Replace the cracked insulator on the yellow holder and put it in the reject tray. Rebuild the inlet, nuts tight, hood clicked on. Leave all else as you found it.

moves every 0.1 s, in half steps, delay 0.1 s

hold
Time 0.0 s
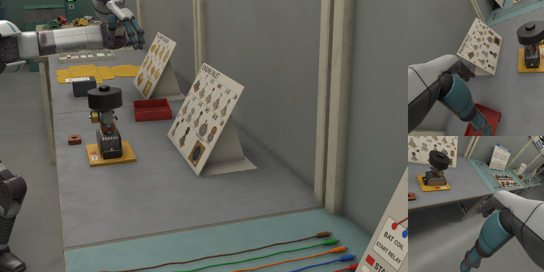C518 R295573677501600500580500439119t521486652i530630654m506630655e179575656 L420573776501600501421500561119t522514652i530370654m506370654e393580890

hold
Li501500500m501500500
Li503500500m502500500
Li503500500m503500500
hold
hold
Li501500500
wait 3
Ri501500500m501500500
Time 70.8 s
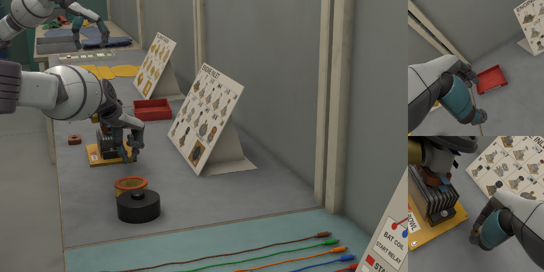C518 R437645652499600501569500572003t522543653i524575655m509556578e386556527 L386574790500600501405500470070t521487653i534397655m509397654e273574834

R500518500
hold
R499506498
hold
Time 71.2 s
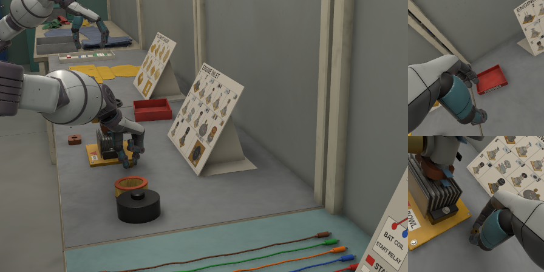C518 R437647653500600501570499572003t522542653i524575655m509556578e387558528 L385574790500600501405500470070t521487653i534397655m509397654e273574834

Rt501514496i502485495
R500502500t501505499i501495499
R500500500t500499500i500501500
hold
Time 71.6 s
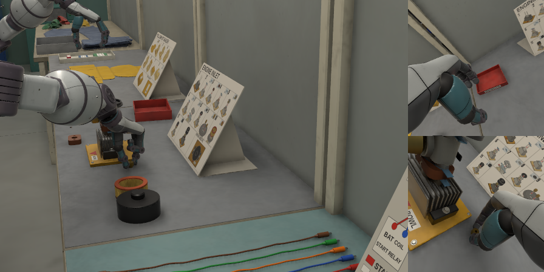C518 R437647653500600501570499572004t522541653i524576655m509556578e386558528 L385574790500600501405500470070t521487653i534397655m509397654e273574834

Ri500501500
Rt500499500
Rt500497500i499503500
Rt500493499i499506499m500498503
Rt500493500i499507499m500500505
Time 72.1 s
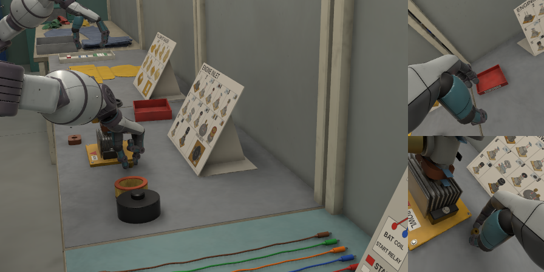C518 R437647653500600501570500572008t521539653i523578655m509556578e386558528 L386574790500600501405500470070t521487653i534397655m509397654e273574834

Ri500504500m500501507
R500496500i500501500m500501506
R500484500m500499504
R500468500500504500500m500500503
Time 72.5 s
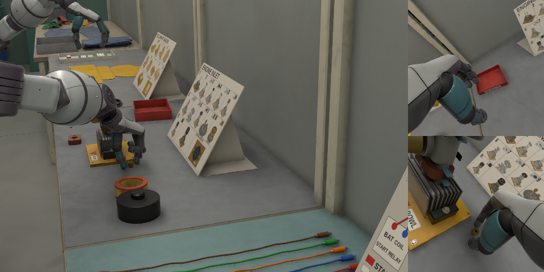C518 R437647653500600500570500572017t521533653i523584655m509556585e386558528 L386574790500600501405500470070t521487653i534397655m509397654e273574834

R499444502500522500500m500500503
R498426507500542500500t500502500i500499500m500499506
R494432510500564500500t500501500i499500500
R493446512500582500500t500506499i500495499m500499502
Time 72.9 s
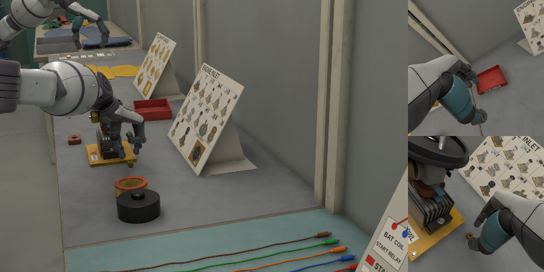C518 R437636653500600501580499560017t521532653i523584655m509555590e386555527 L386574790500600501405500470070t521487653i534397655m509397654e273574834

R493454512498594501500t500501500i500499500m500500501
R495452514496602499500t500501500e581470599
R494450516496610499500t501506499i501494499m500500498e587460622 Le496492499
R494446518496614499500t500501500i500499500m500501500e584460633
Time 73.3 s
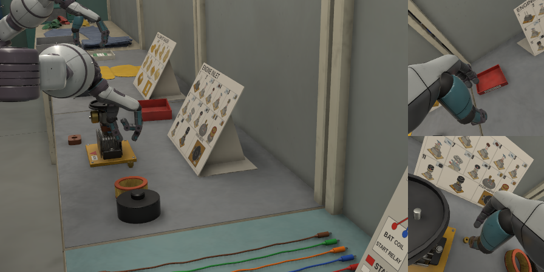C518 R435626655499600502600501500012t521535653i523582655m509554593e396552539 L386574790499600501405500470070t521487653i534397655m509397654e273574834

R492448517494614500500t500504499i500496499m500500499e574460634
R492448517494610500500t499497501i499503501m500500501e554424631
R492446517494610500500t500498501i500501501m500500501e533386628
R491444515494614502500e520404610
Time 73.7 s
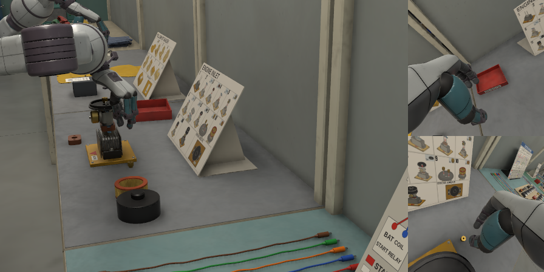C518 R434615658501600503569501427008t521538653i523579654m509554592e410542564 L386574790499600501405500470070t521487653i534397655m509397654e273574834

R491444515494616502500t500499500e516448585
R493446514497614503500e510468562
R494450516499614502500e506476546
R490452519499616502500e501480527
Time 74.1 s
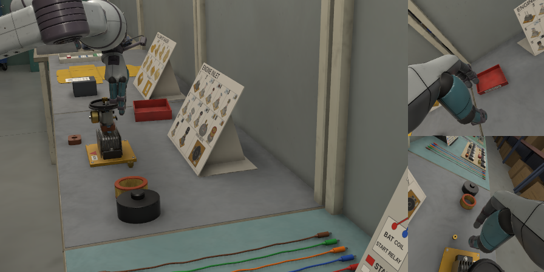C518 R432604661502600501494501400011t521536653i523580655m509555593e413528581 L385574790500600501405500470070t521487653i534397655m509397654e273574834

R486456524499616502500e499486513
R481464532499614502500e495488495
R480470534501614502500e491490480
R477474539502616501500e486492462
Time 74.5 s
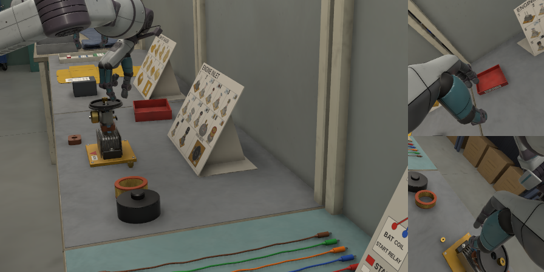C518 R429595666502600499422501437011t521536653i523580655m509555593e413524584 L386574790500600501405500470070t521487653i534397655m509397654e273574834

R476474541502616501500e480492445
R474476542503616503500e473488437
R472478542505616503500e463484423
R472476542504616501500e454474417
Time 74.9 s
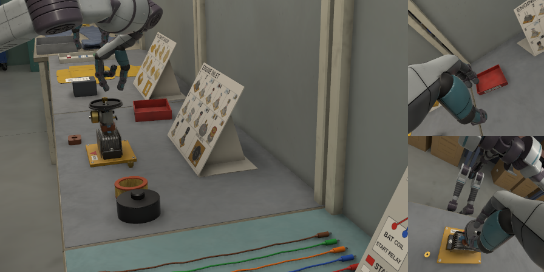C518 R424590674500600497401501515011t521536653i523580655m509555593e409521575 L386574790500600501405500470070t521487653i534397655m509397654e273574834

R474476542504614499500e447464421
R473476540506610498500e439448431
R475480539506604498500e438442446
R478488535506592498500e449450462
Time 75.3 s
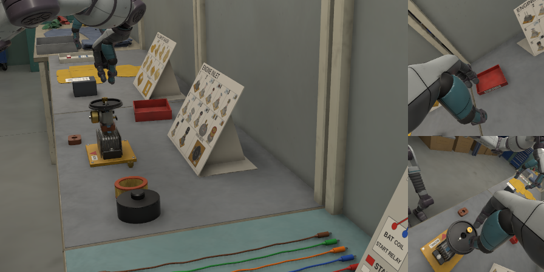C518 R418585683500600497443502582011t521536653i523580655m509555593e399512561 L386574790500600501405500470070t521487653i534397655m509397654e273574834

R481502530506576498500e458452480
R488518518506548498500e477474491
R494528508504522499500e498504494
R501522502
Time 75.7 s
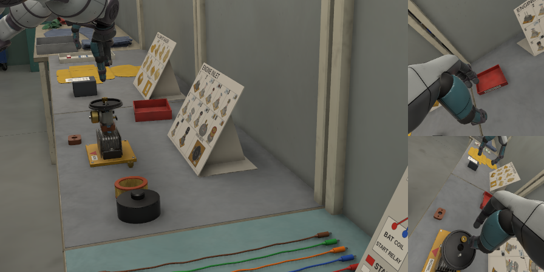C518 R414585689499600499494501600011t521536653i523580655m509555593e390502558 L385574790500600501405500470070t521487653i534397655m509397654e273574834

R502508499502502499500
hold
R498500501
hold
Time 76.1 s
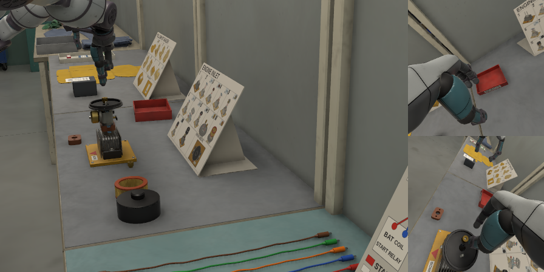C518 R414588689499600500497500600011t521536653i523580655m509555593e391504557 L386574790499600501405500470070t521487653i534397655m509397654e273574834

hold
hold
hold
R501500502
